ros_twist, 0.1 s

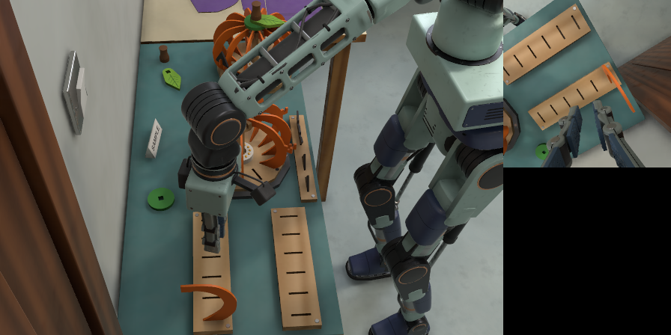R 583 315 995, 3 -2 -100, 41 91 0, 20. Base. Camera 641 892 1848, -13 -63 -76, -98 19 1

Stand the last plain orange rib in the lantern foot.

twist: {linear: {x: 0.051, y: 0.153, z: -0.015}, angular: {x: -0.02, y: -0.02, z: 0.79}}
gripper: {position: 0.020}
cmd_vel: {linear: {x: 0.000, y: 0.000}, angular: {z: 0.00}}
